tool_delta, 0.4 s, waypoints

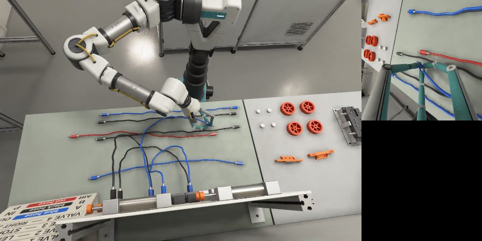R 184 869 337, 60 79 -15, -76 62 20, 10, tips 0 -13 197, 9 5 198, -9 5 198. Base. Camera 904, 6 93 37, 100 -6 0

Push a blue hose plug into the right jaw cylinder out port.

R500481476500500500508t500517494i472486486m529485485 B500499500
